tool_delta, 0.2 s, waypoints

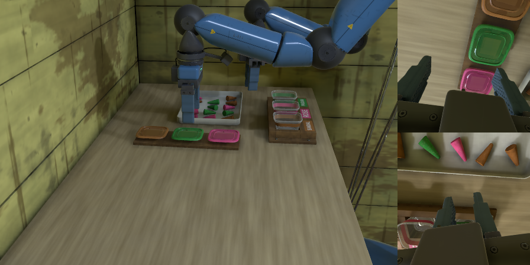R 160 436 1459, -4 100 1, -15 -1 99, 30. L -21 413 1159, 0 100 0, 12 0 99, 94. Base. Camera 520, 0 38 93, 100 1 0

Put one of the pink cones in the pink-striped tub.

R546504514501497486500 L500500500 B500500500
